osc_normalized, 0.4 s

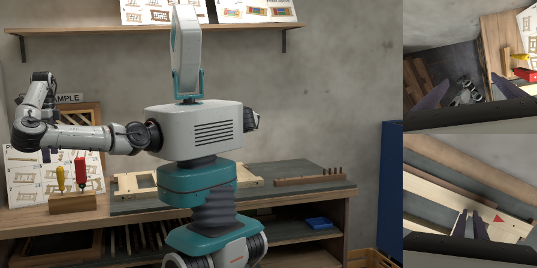R 540 -416 80, 0 0 -100, -18 -98 0, 18. L 330 419 306, 0 0 -100, 88 -47 0, 128. Base. Camera -1072 835 620, 78 -60 -19, -62 -79 -4

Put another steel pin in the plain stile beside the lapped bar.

[-0.156, -0.051, 0.065, -0.002, 0.001, -0.027, 0.72, 0.000, 0.000, 0.000, 0.000, 0.000, 0.000, -1.00, 0.000, 0.000, 0.000]
